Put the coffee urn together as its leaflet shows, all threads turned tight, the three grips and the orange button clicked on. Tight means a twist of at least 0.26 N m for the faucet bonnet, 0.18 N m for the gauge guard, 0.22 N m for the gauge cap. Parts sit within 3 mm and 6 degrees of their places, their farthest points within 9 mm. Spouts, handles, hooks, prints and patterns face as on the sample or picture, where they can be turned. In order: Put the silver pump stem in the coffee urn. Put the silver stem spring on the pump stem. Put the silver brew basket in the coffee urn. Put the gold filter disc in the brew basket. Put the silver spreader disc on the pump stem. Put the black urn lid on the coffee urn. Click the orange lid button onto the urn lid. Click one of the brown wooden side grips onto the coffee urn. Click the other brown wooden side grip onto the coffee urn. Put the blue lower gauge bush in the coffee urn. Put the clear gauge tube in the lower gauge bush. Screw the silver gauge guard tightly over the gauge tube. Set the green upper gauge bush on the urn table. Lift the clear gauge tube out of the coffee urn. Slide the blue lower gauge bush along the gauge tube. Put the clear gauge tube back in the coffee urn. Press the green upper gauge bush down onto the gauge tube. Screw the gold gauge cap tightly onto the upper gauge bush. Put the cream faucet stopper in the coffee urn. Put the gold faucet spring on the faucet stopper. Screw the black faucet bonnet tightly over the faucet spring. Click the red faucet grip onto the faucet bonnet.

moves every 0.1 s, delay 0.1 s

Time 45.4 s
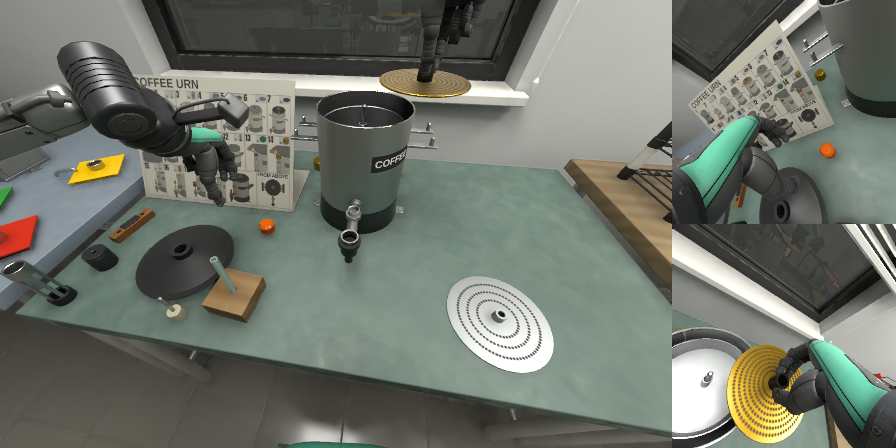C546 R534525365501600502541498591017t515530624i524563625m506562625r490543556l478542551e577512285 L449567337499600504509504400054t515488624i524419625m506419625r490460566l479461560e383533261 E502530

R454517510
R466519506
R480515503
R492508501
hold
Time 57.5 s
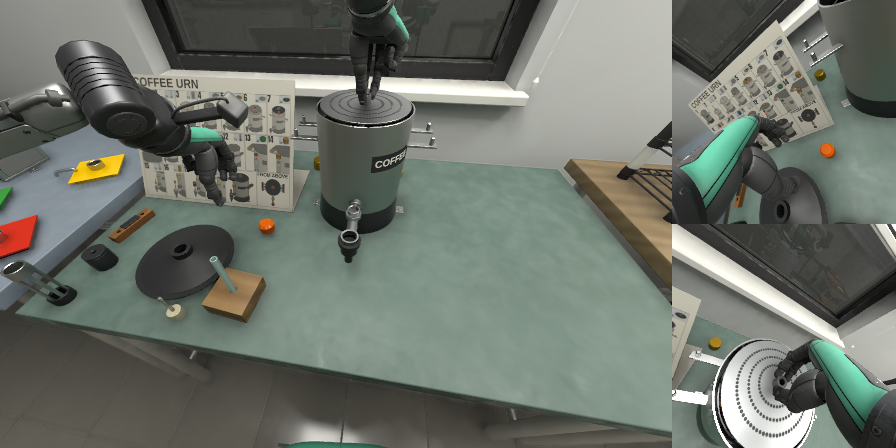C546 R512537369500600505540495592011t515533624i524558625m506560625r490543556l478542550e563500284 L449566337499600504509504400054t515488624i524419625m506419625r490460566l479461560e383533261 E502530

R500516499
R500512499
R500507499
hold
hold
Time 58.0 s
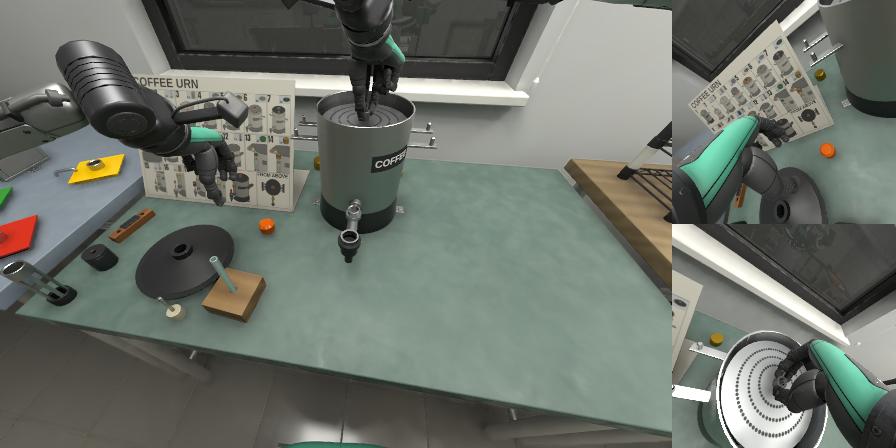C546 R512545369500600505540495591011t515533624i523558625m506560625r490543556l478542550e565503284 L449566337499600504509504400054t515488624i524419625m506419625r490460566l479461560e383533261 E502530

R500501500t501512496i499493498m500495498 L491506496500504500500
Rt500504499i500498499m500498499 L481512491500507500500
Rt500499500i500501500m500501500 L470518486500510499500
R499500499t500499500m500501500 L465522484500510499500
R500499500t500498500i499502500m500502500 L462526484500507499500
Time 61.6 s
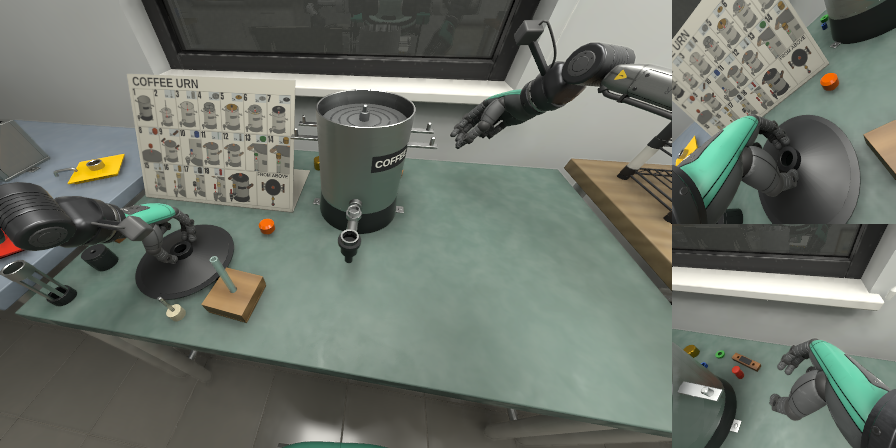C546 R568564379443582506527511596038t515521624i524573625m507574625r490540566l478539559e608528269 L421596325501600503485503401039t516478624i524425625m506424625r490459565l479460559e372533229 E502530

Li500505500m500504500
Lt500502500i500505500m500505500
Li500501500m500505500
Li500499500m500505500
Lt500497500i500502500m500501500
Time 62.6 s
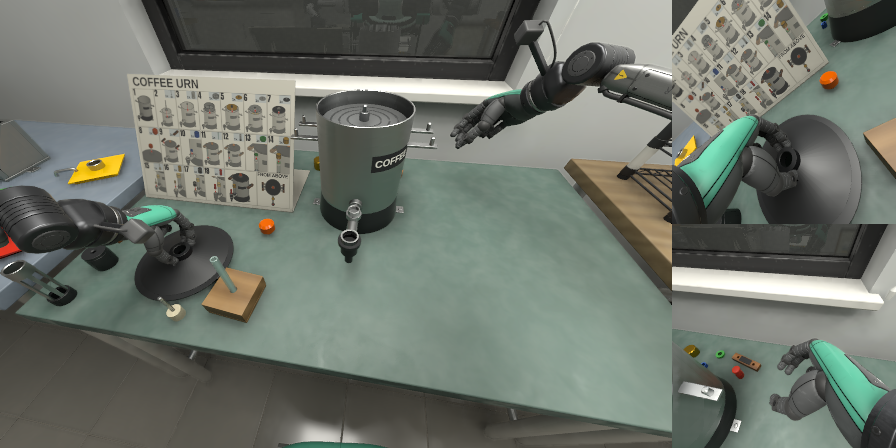C546 R568564379443582506527511596038t515521624i524573625m507574625r490540566l478539559e608528269 L421597325501600503485503401032t515479624i524432625m506432625r490459563l479461557e372533229 E502530

L502479501t501478495i499512497m500511496r500500497l500500498
L505464503t502477494m500512496r500500497l500500498
L510453504t502474493i498513497m500513496l500500498
L517447507t503471491i497514496m499514495r500499497l500499498
L522445510l500499498
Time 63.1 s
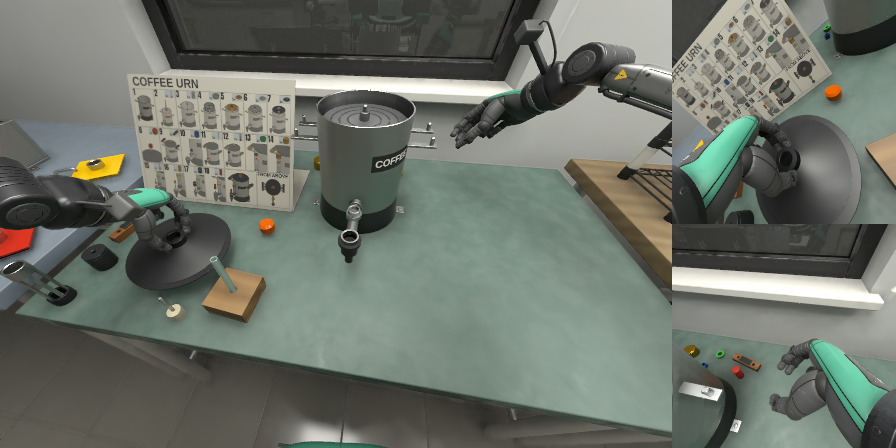C546 R568563379443582506527511596038t515521624i524573625m507574625r490540566l478539559e608528269 L423585326501600503485503401031t515479624i525433625m506432625r490460559l479461554e372533229 E502530

L526446513
L529447514e508496537
L532449514r500499499l500499499e512492541
Re500496500 L534450515
L537454516
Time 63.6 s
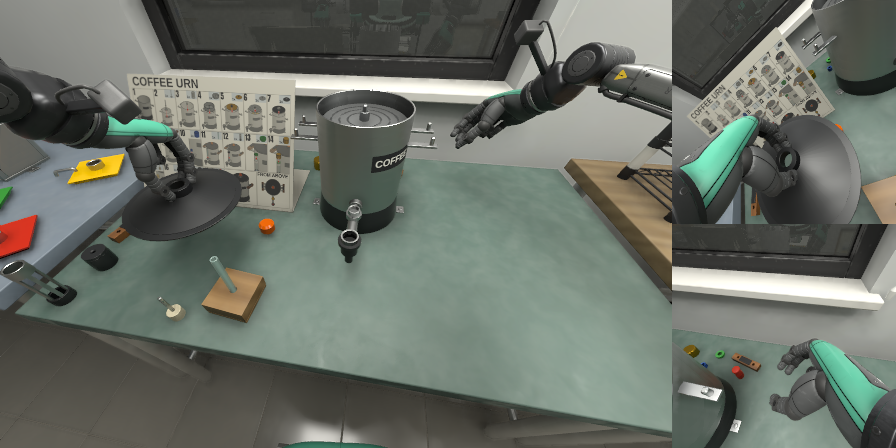C546 R568563379443582506527511596038t515521624i524573625m507574625r490540566l478539559e608528269 L435558332500600503485503401031t514478624i523433625m505432625r490459557l478459551e375531245 E502530

L539455517r499499499
L541458517
L542461518500500500500
L545464519
L547467520e540479535
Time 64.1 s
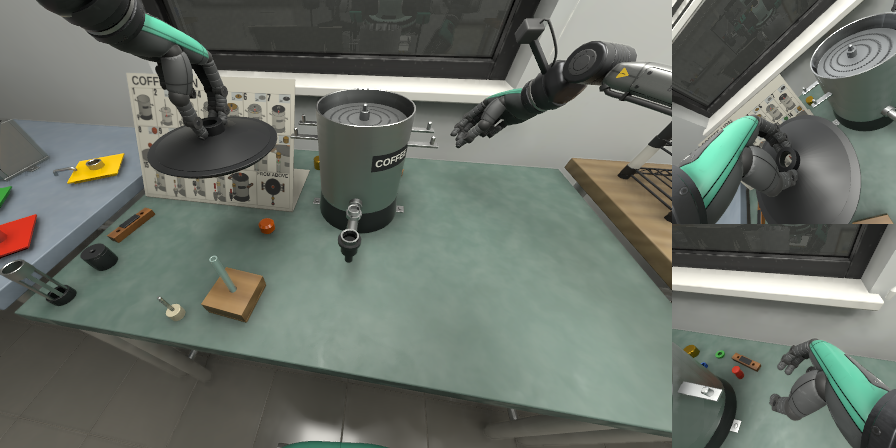C546 R568563379443582506527511596038t515521624i524573625m507574625r490540566l478539559e608527269 L455537341500600503485503401031t515478624i523433625m505432625r490457556l478459551e389524268 E502530

L549470520500500500500e544476531
L550474521
L552479522
L552486523
L553491524
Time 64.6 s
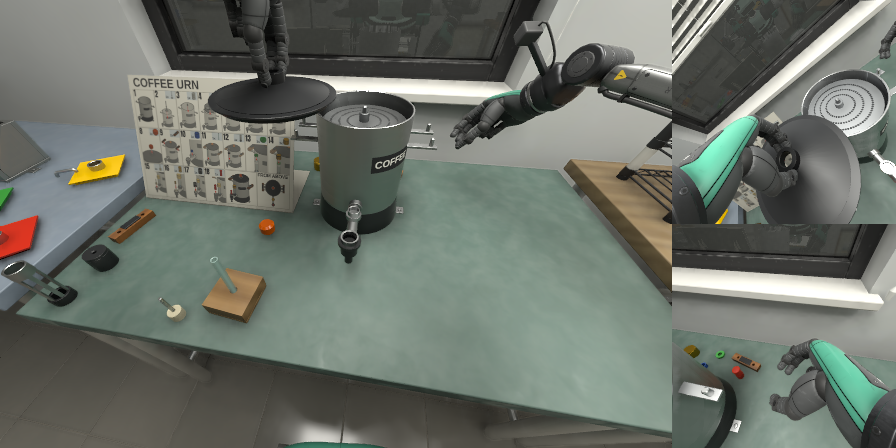C546 R568564379443582506527511596038t515521624i524573625m507574625r490540566l478539559e608527269 L479524352500600502485502401031t515478624i523433625m505432625r490457556l478459551e412514285 E502530

L554497525
L553504525e555493509
L551512525e554496505
L541519521
L529522515
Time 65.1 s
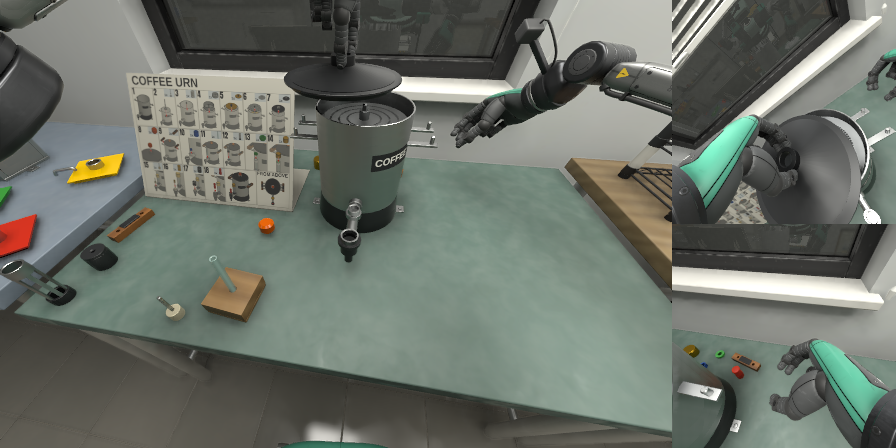C546 R568563379443582506527512596038t515521624i524573625m507574625r490540566l478539559e608527269 L506523364500600501485501401031t515478624i523433625m505432625r490457556l478459551e441509291 E502530

L514519509
L505510504
L500501501501500500500
hold
hold
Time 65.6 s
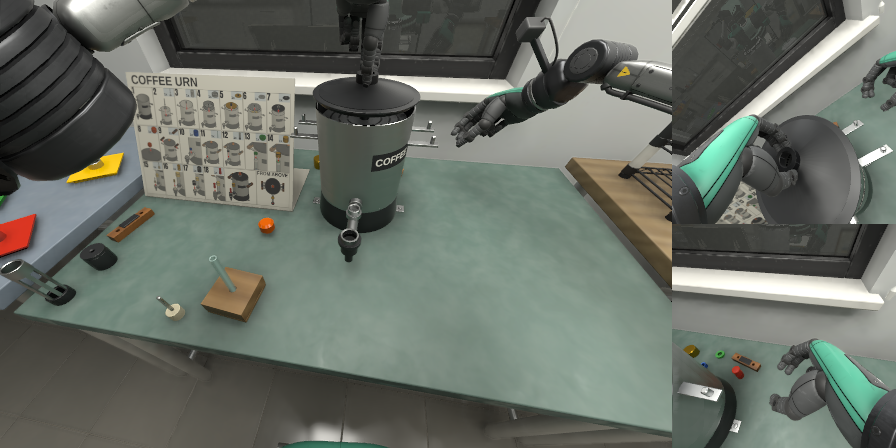C546 R568563379443582506527511596038t515521624i524573625m507574625r490540566l478539559e608527269 L514530369500600502485502401031t515478624i523433625m505432625r490457556l478459551e449511291 E502530

hold
hold
L499503499501500499500
L500507499501500498500
L499511499501500498500
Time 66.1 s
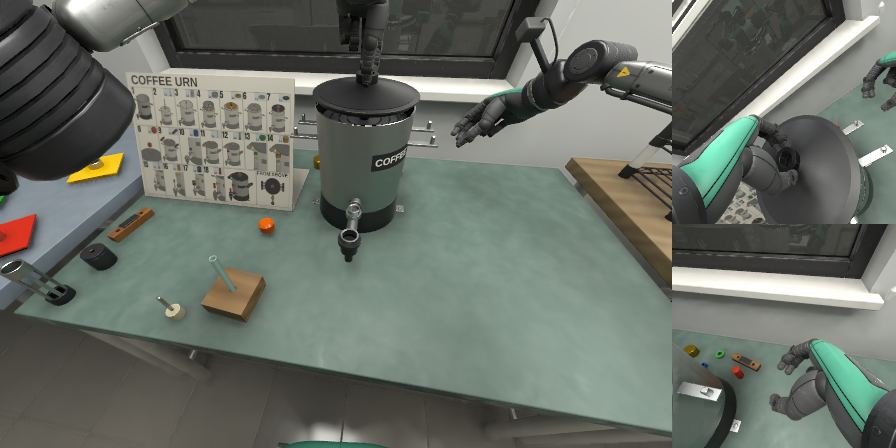C546 R568563379443582506527511596038t515521624i524573625m507574625r490540566l478539559e608527269 L514531369501600503485503401031t515478624i523433625m505432625r490457556l478459551e448512292 E502530

L500511499
L500509499
L500509499
L500512500
L500515500t503473492i498516495
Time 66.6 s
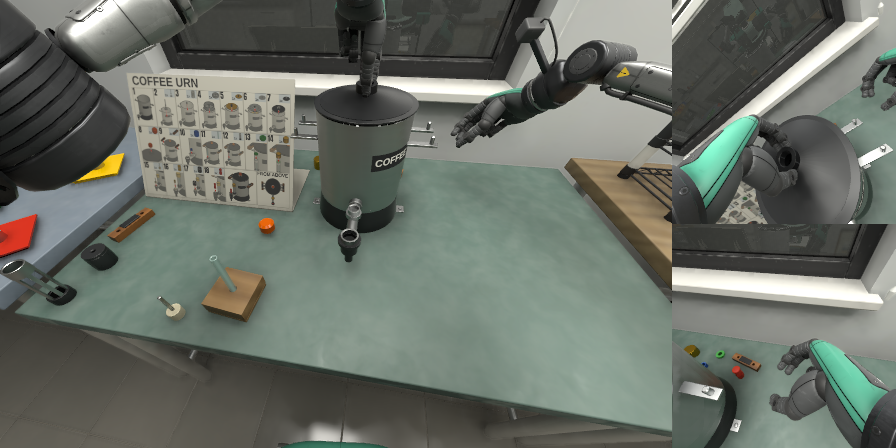C546 R568563379443582506527511596038t515521624i524573625m507574625r490540566l478539559e608527269 L514534369503600504485505401031t514478624i523432626m505432625r490457556l478459551e445514293 E502530

hold
hold
L500517501
L500521501
L500522501
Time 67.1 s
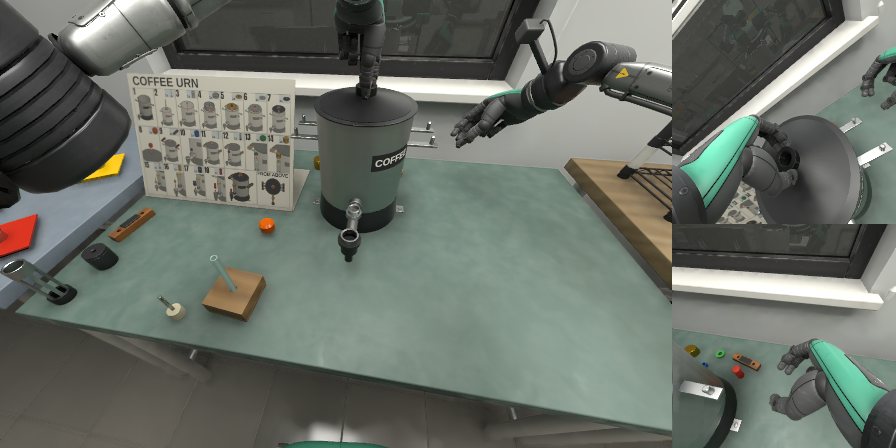C546 R568563379443582506527511596038t515521624i524573625m507574625r490540566l478539559e608527270 L514535369503600504485505401031t514478624i524432626m505431625r490457556l478459551e445515293 E502530

hold
hold
hold
hold
L500515501
L500509501
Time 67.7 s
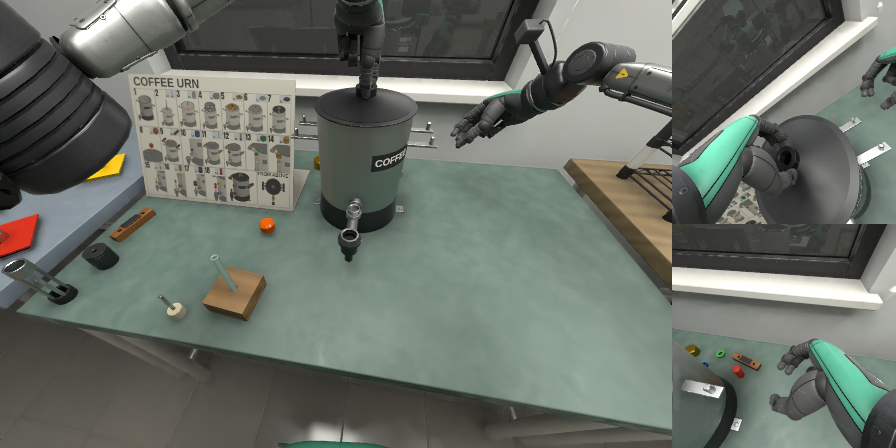C546 R568563379443582506527511596038t515521624i524573625m507574625r490540566l478539559e608527270 L514535369504600504485505401031t514477624i524431626m505431625r490457556l478459551e445515294 E502530

L500502500
L500497499t502479495i499512497m500511497
L500497499t501493499i500504499m500504499
Lt500500499i500499500m500499500
Lt500500499i499498500m500498500
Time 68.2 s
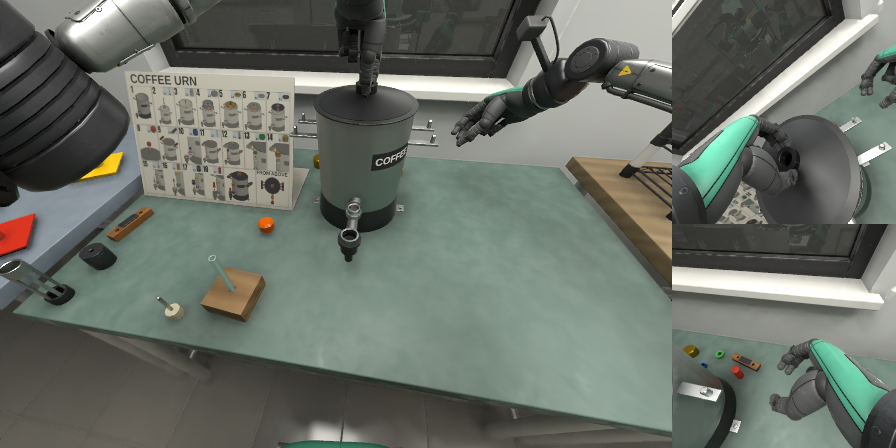C546 R568563379443582506527512596038t515521624i524573625m507574625r490540566l478539559e608527269 L514534368502600503485504401032t515478624i524432626m505431625r490457556l478459551e445514292 E502530

L500497499t500501500i499498500m500498500
Lt500502500i500498500m500498499
R500501500 L500497500t500505500i500493499m500495499r500501501l500501501
L500488500t500506501i500492500m500492500r501503503e504491497
L499479499m501494501r500502506l501502505
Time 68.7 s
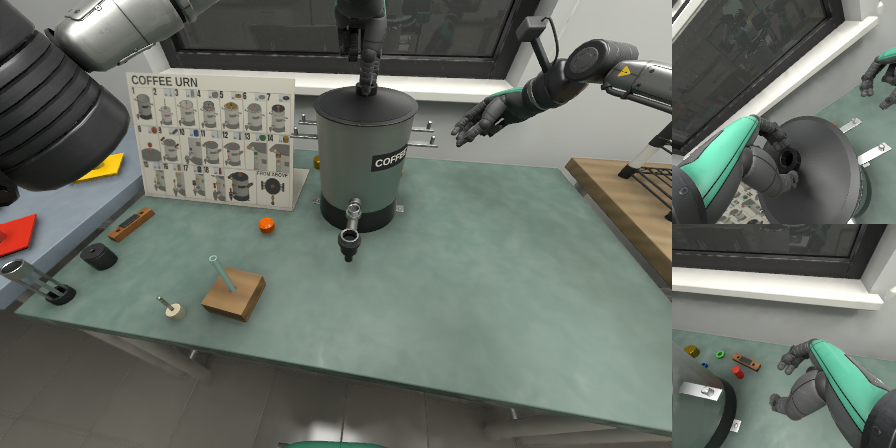C546 R568563379443582506527511596038t515521624i524573625m507574625r490540566l478539559e608527269 L514533368503600504485504401040t514482624i524427625m505426625r490458556l478459551e445514292 E502530

L491479495l501501504
L481487492r500500503
L466492487500500501500r500500502l500500502
L455495481r500500502
L450503476r500500502l500500502e442508492
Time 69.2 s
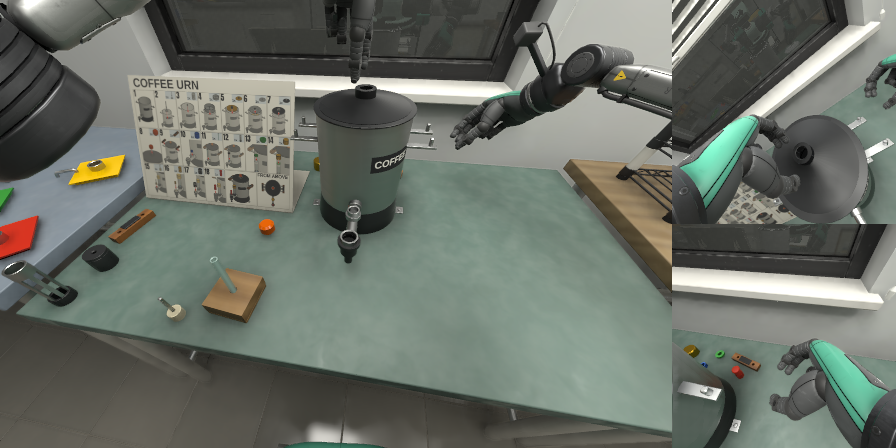C546 R568564379443582506526511596038t515521624i524573625m507574625r490540566l478539559e607527269 L507526366502600504485504401051t514486625i524421626m506420626r490460562l478461556e439511291 E502530

L450511474r500500502e443512489
L453522474r500500502l501500502e445515485
L456528476498500501500r500500502
L459536477
L462540480l500500501
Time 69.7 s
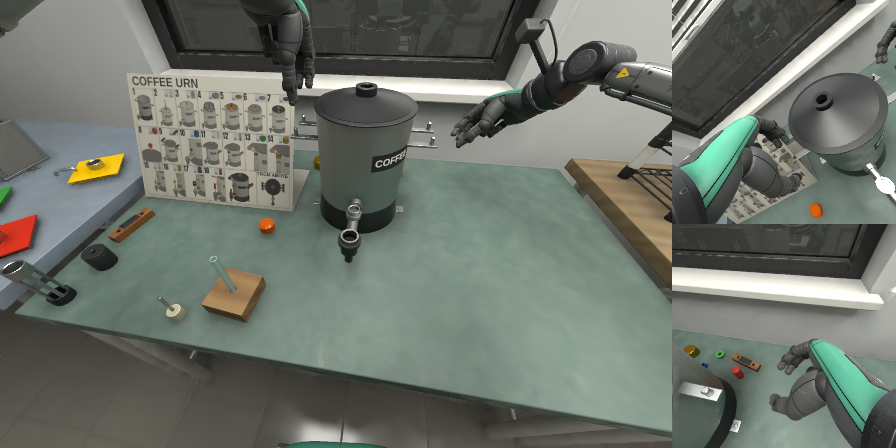C546 R568563379443582506527511596038t515521624i524573625m507574625r490540566l478539559e608527269 L483533353501600504485505401051t514486625i524421626m506420626r490460566l479461559e411517285 E502530

L465545483499500501500
L469548487
L473551491e472519477
L477553494
L481555498500500501500
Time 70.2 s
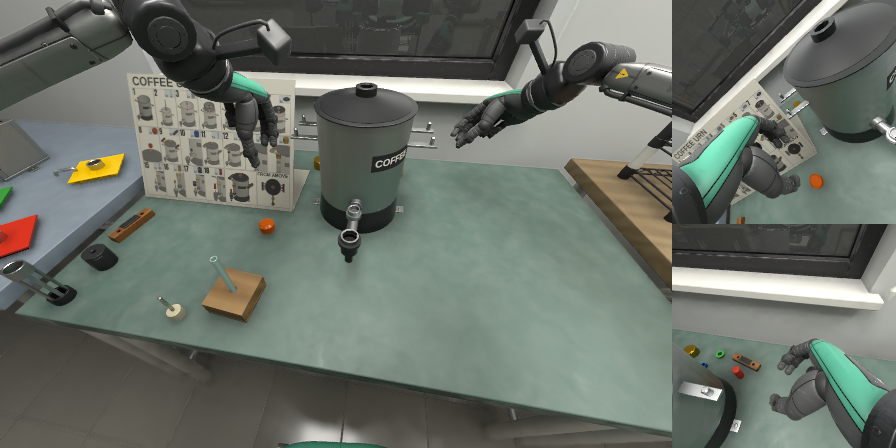C546 R568563379443582506526511596038t515521624i524573625m507574625r490540566l478539559e608527269 L467555345500600504485504401051t514486625i524421626m506420626r490460566l479461560e393529274 E502530

L485557501
L489557502500500501500
L492555502
L496546501e499512497
L498535500
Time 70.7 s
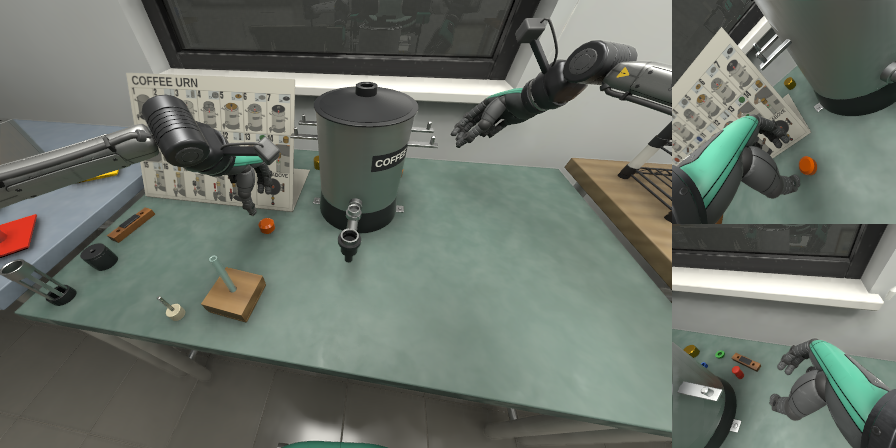C546 R568563379443582506527511596038t515521624i524573625m507574625r490540566l478539559e608527269 L460583345499600503485503401051t514486625i524421626m506420626r490460566l479461560e388539267 E502530

L499518500
L500507500
hold
hold
hold
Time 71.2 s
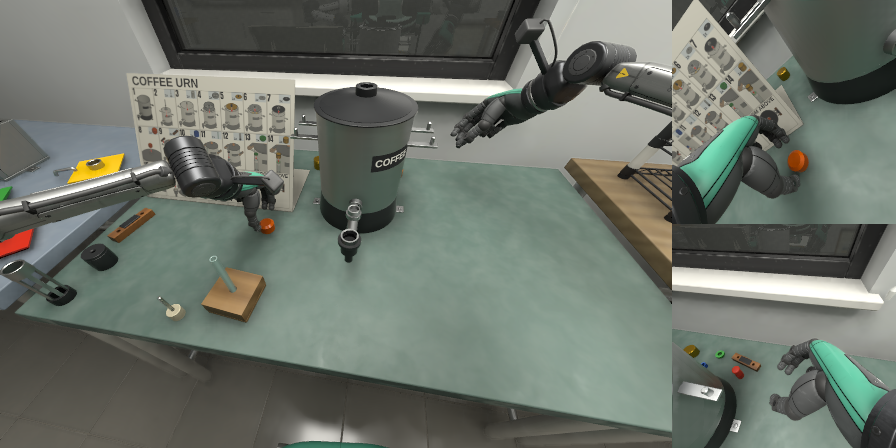C546 R568563379443582506527511596038t515521624i524573625m507574625r490540566l478539559e608527269 L459593345499600503485503401051t514486625i524421626m506420626r490460566l479461560e388541267 E502530

L501509500t501499500i500501500m500501500
L502517501500500499500t501494499i500503499m500503499r500500499l500500499
L501520500t500498500i500502500m500503500r500500499l501500500
L500514501t500495500i500505500m500505500r500499500
Lt500496500m500505500r500500501
L500502500t500496500i500505500m500505500
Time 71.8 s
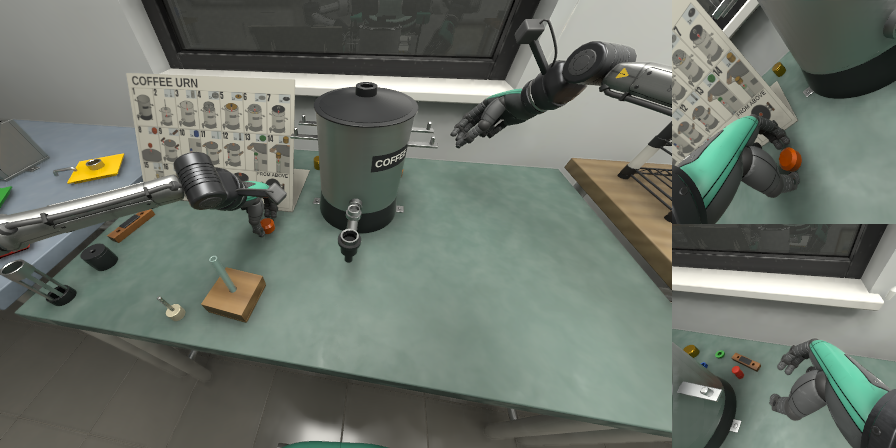C546 R568563379443582506527511596038t515521624i524573625m507574625r490540566l478539559e608527269 L460599346500600503485503401044t515483624i523424625m506424625r490460566l479461559e388544267 E502530

Lt500496500i500505500m500505500
Lt500496500i500505500m500505500
Lt500496500i500505500m500505500
Lt500501500i500505500m500501500
Lt500495499i500502499m500502499r500500499
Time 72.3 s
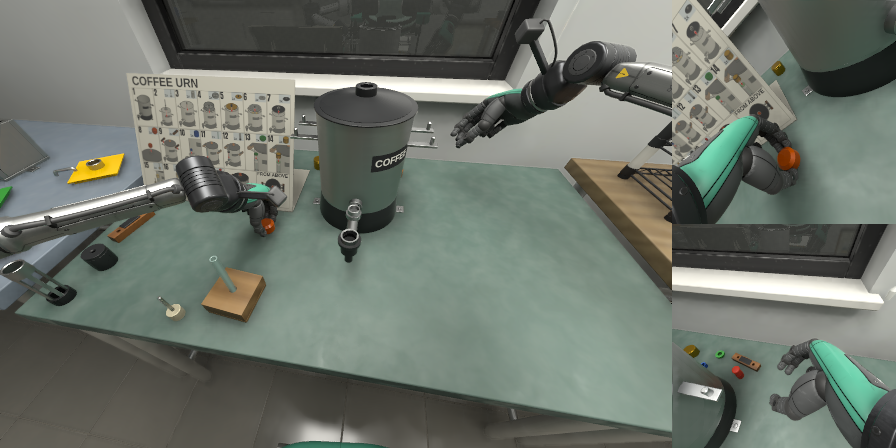C546 R568563379443582506527511596038t515521624i524573625m507574625r490540566l478539559e608527269 L460600346500600503485503401031t515478625i524431626m506431626r490460567l479461560e388544267 E502530

Lt501487497i499504499m500505498r500500497l500500498
Lt502479495i499507498m500508497
Lt502479495i499509498m500509497r500500497l500500497
Li499511497m500511496r500500497
L501492499r500500497l501500498
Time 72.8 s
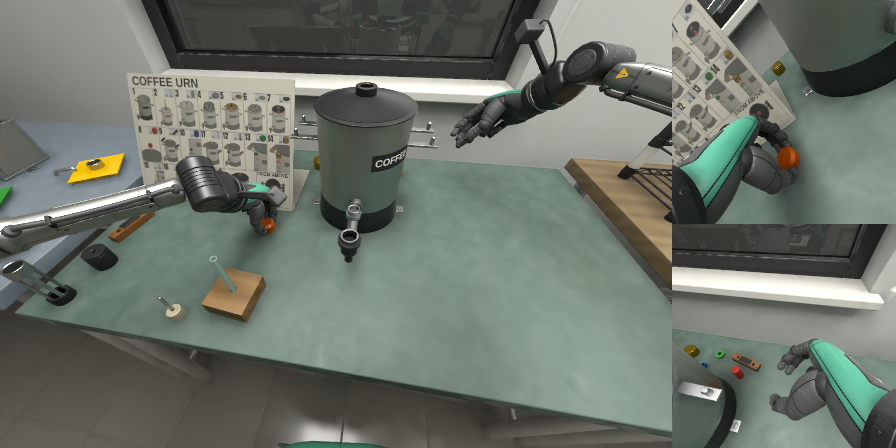C546 R568563379443582506527511596038t515521624i524573625m507574625r490540566l478539559e608527269 L460600346500600503485503401028t515475624i524432625m506432625r490460564l479461557e388544267 E502530

L501480499r500500497l501499498
L504466500r500500497l500499498
L508455499e503484506
L513448498r500499497l500500498e505481509
L516446498e508481511
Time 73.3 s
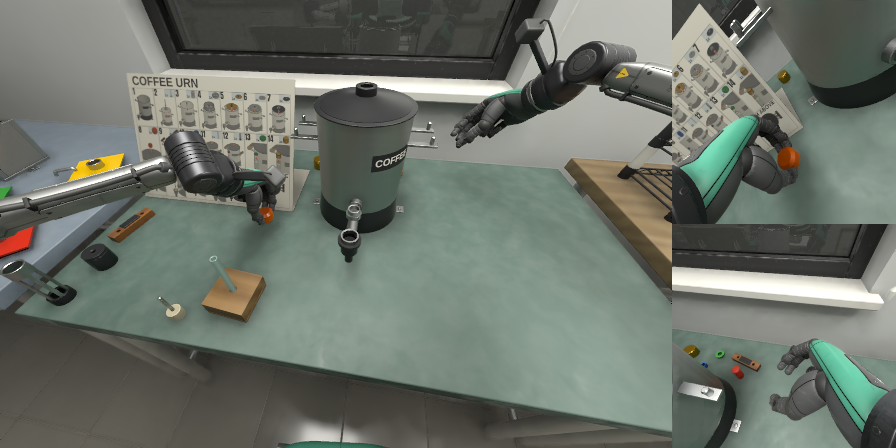C546 R568563379443582506527511596038t515521624i524573625m507574625r490540566l478539559e608527269 L461588346500600503485503401028t515475624i524433625m507432625r490460559l479460554e389540268 E502530

L517446498l500499498e511483513
L519445499e514481515
L519446500r499499499l500499499e516480516
L520446501e518479516
L520446503e522478517
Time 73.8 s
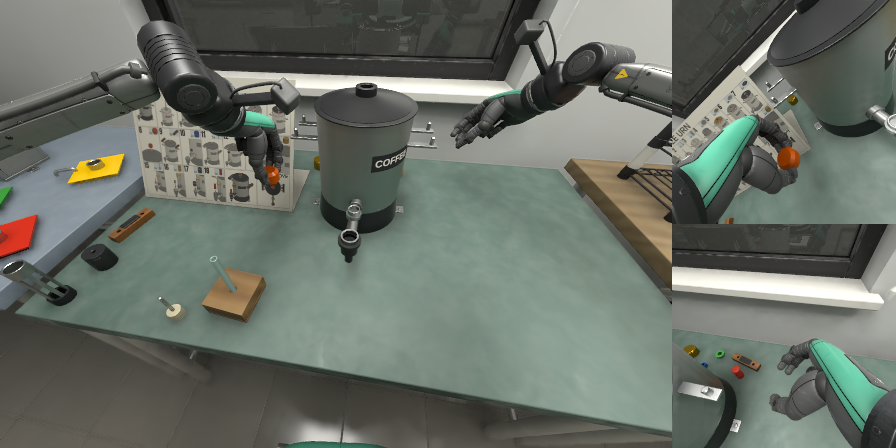C546 R568563379443582506527511596038t515521624i524573625m507574625r490540566l478539559e608527269 L470562345500600503485503401028t515475624i524433625m507432625r490459557l478459552e394531275 E502530

L521447505r500498499e525478517
L524450509e530478518
L528453513e534476517
L532459518e540476517
L537465522500500500500e546477516
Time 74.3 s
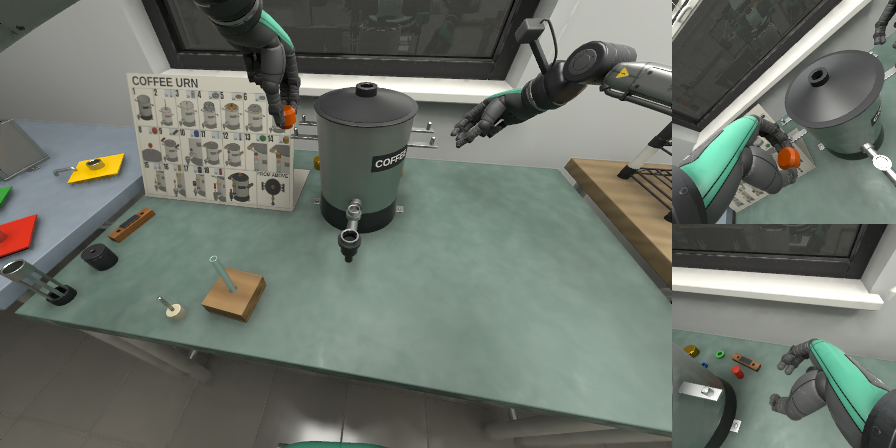C546 R568563379443582506527511596038t515521624i524573625m507574625r490540566l478539559e608527269 L481536349500600503485503401028t515475624i524433625m507432625r490457556l478458551e408519284 E502530

L541474525
L545483527
L544492527
L542497524
L535501520
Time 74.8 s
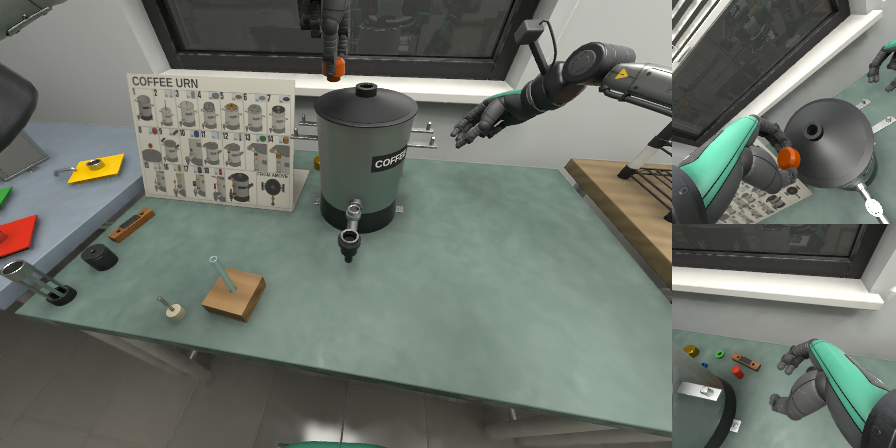C546 R568564379443582506527511596038t515521624i524573625m507574625r490540566l478539559e608527269 L501524361500600502485502401028t515475624i524433625m507432625r490457556l478458551e434510290 E502530

L529505515
L519506510
hold
Lt503480494
hold
